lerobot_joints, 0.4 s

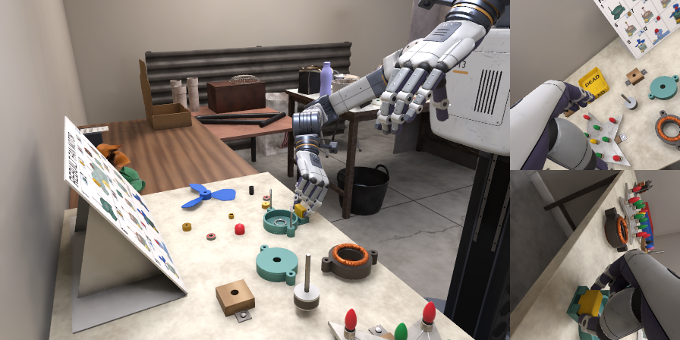R joints 42 46 -54 111 68 -53 -51, 524 -103 31, 47 4 -88, -4 100 3, 19, tips 15 23 124, 15 68 126, 7 45 63, -10 43 56, -22 42 51. L joints 98 50 -67 117 74 -98 62, 512 185 322, 0 0 -100, -100 0 0, 96, tips 15 12 123, 21 -106 124, 4 -106 125, -13 -107 122, -28 -104 102. Torso joints 665. Base. Camera 942 578 462, -36 -85 -38, -92 40 -2
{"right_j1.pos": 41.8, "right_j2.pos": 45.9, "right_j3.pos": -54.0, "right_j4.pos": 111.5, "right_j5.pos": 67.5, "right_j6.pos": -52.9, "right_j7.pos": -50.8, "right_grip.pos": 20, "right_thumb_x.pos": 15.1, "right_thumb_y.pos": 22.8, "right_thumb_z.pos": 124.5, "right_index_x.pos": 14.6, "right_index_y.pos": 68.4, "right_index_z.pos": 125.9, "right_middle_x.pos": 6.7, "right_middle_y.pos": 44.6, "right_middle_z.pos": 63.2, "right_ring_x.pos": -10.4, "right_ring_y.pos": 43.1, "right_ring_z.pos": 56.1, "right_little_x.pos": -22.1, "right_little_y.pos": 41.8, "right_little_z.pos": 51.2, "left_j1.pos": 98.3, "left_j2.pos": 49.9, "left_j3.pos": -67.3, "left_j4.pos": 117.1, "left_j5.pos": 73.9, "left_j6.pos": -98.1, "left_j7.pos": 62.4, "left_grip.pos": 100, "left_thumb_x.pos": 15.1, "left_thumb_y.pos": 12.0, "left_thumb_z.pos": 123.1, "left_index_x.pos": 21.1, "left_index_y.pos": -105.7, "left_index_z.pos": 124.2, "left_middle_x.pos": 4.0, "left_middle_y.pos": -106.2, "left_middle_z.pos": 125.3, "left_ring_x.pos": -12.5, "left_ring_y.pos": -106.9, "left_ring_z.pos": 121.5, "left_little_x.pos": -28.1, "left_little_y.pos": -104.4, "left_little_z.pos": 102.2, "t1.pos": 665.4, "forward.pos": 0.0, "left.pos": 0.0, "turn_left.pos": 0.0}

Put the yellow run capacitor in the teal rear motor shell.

{"right_j1.pos": 41.2, "right_j2.pos": 45.7, "right_j3.pos": -54.3, "right_j4.pos": 110.8, "right_j5.pos": 67.2, "right_j6.pos": -52.2, "right_j7.pos": -51.4, "right_grip.pos": 4, "right_thumb_x.pos": 16.3, "right_thumb_y.pos": 36.5, "right_thumb_z.pos": 121.6, "right_index_x.pos": 16.7, "right_index_y.pos": 54.2, "right_index_z.pos": 122.5, "right_middle_x.pos": 6.7, "right_middle_y.pos": 44.6, "right_middle_z.pos": 63.1, "right_ring_x.pos": -10.7, "right_ring_y.pos": 42.6, "right_ring_z.pos": 56.6, "right_little_x.pos": -21.6, "right_little_y.pos": 41.6, "right_little_z.pos": 51.8, "left_j1.pos": 98.3, "left_j2.pos": 49.8, "left_j3.pos": -67.4, "left_j4.pos": 116.9, "left_j5.pos": 73.8, "left_j6.pos": -98.0, "left_j7.pos": 62.3, "left_grip.pos": 100, "left_thumb_x.pos": 15.1, "left_thumb_y.pos": 12.0, "left_thumb_z.pos": 123.1, "left_index_x.pos": 21.1, "left_index_y.pos": -105.6, "left_index_z.pos": 124.2, "left_middle_x.pos": 4.0, "left_middle_y.pos": -106.2, "left_middle_z.pos": 125.3, "left_ring_x.pos": -12.5, "left_ring_y.pos": -106.9, "left_ring_z.pos": 121.5, "left_little_x.pos": -28.1, "left_little_y.pos": -104.4, "left_little_z.pos": 102.2, "t1.pos": 665.3, "forward.pos": 0.1, "left.pos": 0.0, "turn_left.pos": 0.0}
